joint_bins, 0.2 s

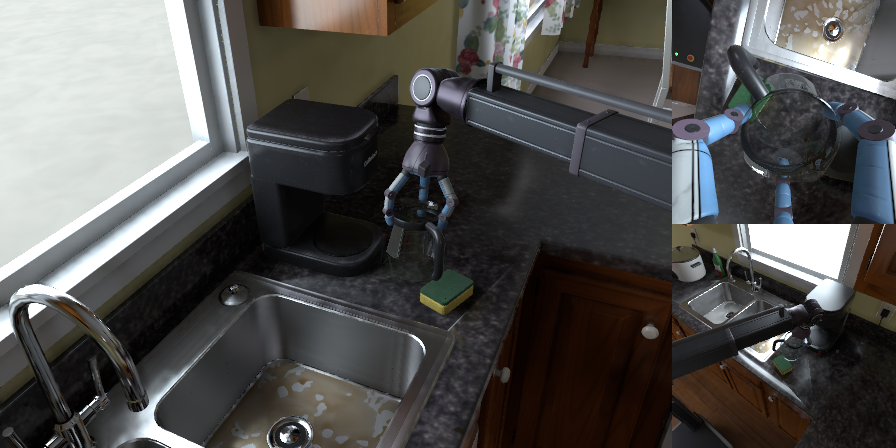R joints -64 189 189 16 -97 -11, 330 738 1077, -29 0 -96, 23 97 -7, 91, tips 0 -49 146, 48 30 147, -48 26 147. Torso joints 833. Camera -589 401 1705, 73 41 -55, 46 -89 -6

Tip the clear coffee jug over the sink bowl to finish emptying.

133 128 128 124 133 97 138 128 128 128 128 128 128 128 128 128 128
